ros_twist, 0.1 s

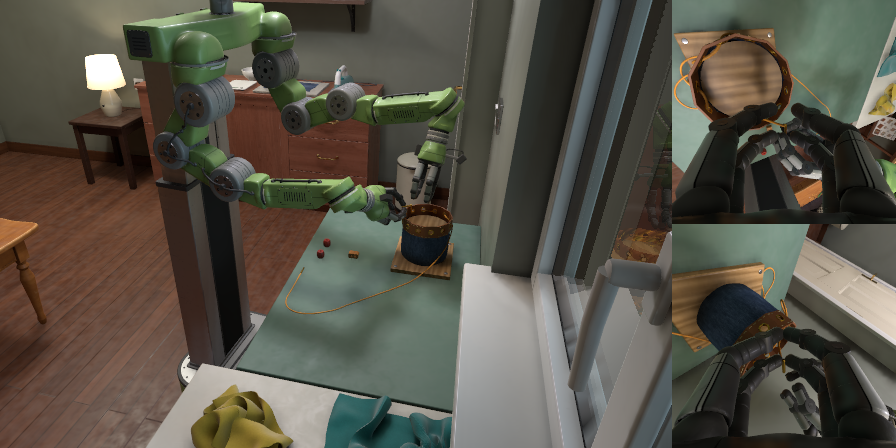R 540 -3 978, 38 80 -47, -36 59 72, 0, tips 18 -7 146, 18 6 146, -18 8 146, -18 -9 146. L 602 15 1020, -11 -39 -91, -1 -92 40, 14, tips 19 15 147, 18 -15 147, -18 -15 146, -18 15 146. Base. Camera 818 -1249 1638, -30 82 -49, 94 35 0

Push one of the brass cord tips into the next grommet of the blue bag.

right_twist: {linear: {x: 0.000, y: 0.000, z: 0.000}, angular: {x: 0.00, y: 0.00, z: 0.00}}
right_gripper: {position: 0.000}
right_thumb: {thumb_x: 0.000, thumb_y: 0.000, thumb_z: 0.000}
right_index: {index_x: 0.000, index_y: 0.000, index_z: 0.000}
right_middle: {middle_x: 0.000, middle_y: 0.000, middle_z: 0.000}
right_ring: {ring_x: 0.000, ring_y: 0.000, ring_z: 0.000}
left_twist: {linear: {x: -0.001, y: -0.005, z: 0.000}, angular: {x: 0.00, y: 0.00, z: 0.00}}
left_gripper: {position: 0.014}
left_thumb: {thumb_x: 0.000, thumb_y: 0.000, thumb_z: 0.000}
left_index: {index_x: 0.000, index_y: 0.000, index_z: 0.000}
left_middle: {middle_x: 0.000, middle_y: 0.000, middle_z: 0.000}
left_ring: {ring_x: 0.000, ring_y: 0.000, ring_z: 0.000}
cmd_vel: {linear: {x: 0.000, y: 0.000}, angular: {z: 0.00}}
